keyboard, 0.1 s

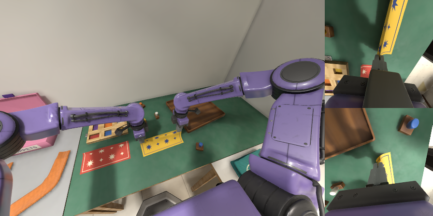R 97 543 355, 3 100 -8, 31 -9 -95, 2. L -113 545 285, 2 100 -8, 31 -8 -95, 2. Base. Camera 618, 0 72 70, 100 0 0

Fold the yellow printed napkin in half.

R> a2 f8 w6 i4 j1 z2 L> a2 f8 w6 i3 j1 z3
